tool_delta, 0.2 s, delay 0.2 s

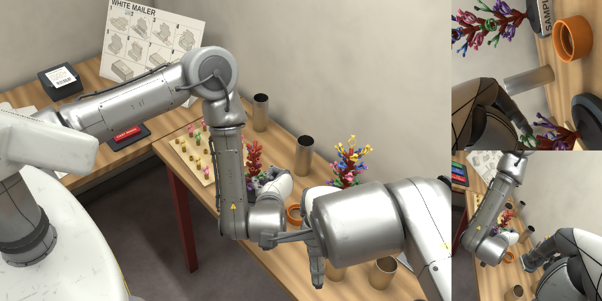R 114 572 362, 0 100 0, 10 0 99, 104, tips 9 -10 133, 25 112 135, 7 113 135, -11 113 131. L 66 849 742, -47 38 80, -86 1 -51, 8, tips 16 -33 134, 17 -67 136, 7 -48 70, -11 -45 62. Base. Camera 960, -2 71 71, 100 3 0

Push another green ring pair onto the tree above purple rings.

R500500500500500500500t500500500i500500500r500500500 L500500501500500500501t500501500i500499500m500501500r500501500 B500500500
